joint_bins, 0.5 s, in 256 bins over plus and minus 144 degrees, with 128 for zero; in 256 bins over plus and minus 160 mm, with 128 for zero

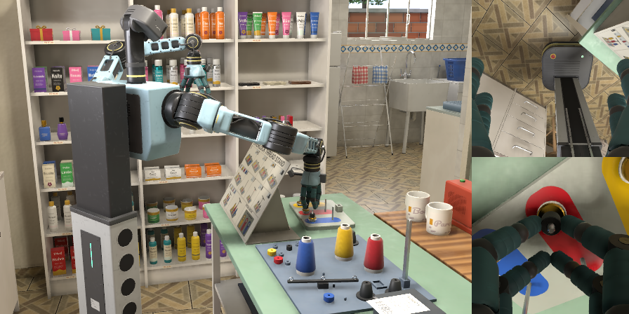R joints 61 53 -77 70 77 -75 1, 528 -382 53, 0 0 -100, 96 26 0, 13, tips 19 -14 131, 19 15 131, -19 7 128, -19 -7 128. L joints 129 34 -107 89 -59 97 -38, 472 147 417, 0 0 -100, 0 -100 0, 112, tips 19 66 131, 19 -66 131, -19 -66 131, -19 66 131. Torso joints 735. Base. Camera -1008 -1306 672, 75 62 -24, 64 -77 -1

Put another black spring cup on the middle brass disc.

128 128 128 127 128 128 128 41 128 120 129 128 139 131 128 131 129 128 125 129 128 128 128 128 128 128 128 255 128 128 128 128 128 128 128 128 128 128 128 128 128 128 128 128
